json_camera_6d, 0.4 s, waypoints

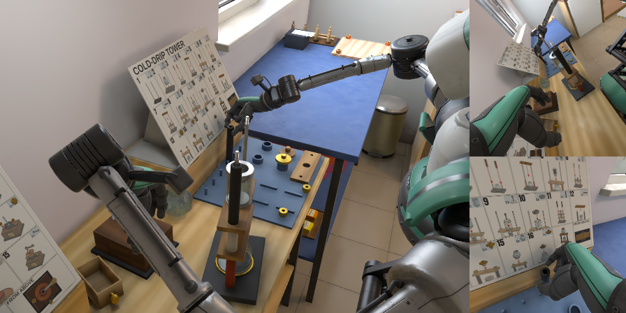R -11 -88 1298, -54 81 22, -46 -51 73, 20, tips 15 22 124, 15 72 126, 6 43 74, -10 41 66, -21 39 59. L -138 110 665, -4 83 55, -19 53 -82, 66, tips 15 -6 124, 24 -86 125, 6 -87 126, -10 -40 66, -21 -39 60. Base. Camera 1565, 4 -83 -55
{"right": {"position": [-0.011, -0.088, 1.298], "rotation": [-0.705, -0.296, -0.644, -0.457, -0.505, 0.732], "gripper": 0.020, "thumb": [0.015, 0.022, 0.124], "index": [0.015, 0.072, 0.126], "middle": [0.006, 0.043, 0.074], "ring": [-0.010, 0.041, 0.066], "little": [-0.021, 0.039, 0.059]}, "left": {"position": [-0.138, 0.110, 0.665], "rotation": [0.980, 0.143, -0.139, -0.194, 0.532, -0.824], "gripper": 0.066, "thumb": [0.015, -0.006, 0.124], "index": [0.024, -0.086, 0.125], "middle": [0.006, -0.087, 0.126], "ring": [-0.010, -0.040, 0.066], "little": [-0.021, -0.039, 0.060]}, "base": [0.000, 0.000, 0.000]}

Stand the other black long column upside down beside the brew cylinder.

{"right": {"position": [-0.011, -0.087, 1.299], "rotation": [-0.705, -0.297, -0.644, -0.456, -0.505, 0.733], "gripper": 0.009, "thumb": [0.015, 0.029, 0.124], "index": [0.015, 0.062, 0.126], "middle": [0.006, 0.043, 0.074], "ring": [-0.010, 0.041, 0.066], "little": [-0.021, 0.039, 0.059]}, "left": {"position": [-0.138, 0.111, 0.665], "rotation": [0.980, 0.143, -0.139, -0.194, 0.532, -0.824], "gripper": 0.066, "thumb": [0.015, -0.006, 0.124], "index": [0.024, -0.087, 0.125], "middle": [0.006, -0.087, 0.126], "ring": [-0.010, -0.040, 0.066], "little": [-0.021, -0.039, 0.060]}, "base": [0.000, 0.000, 0.000]}
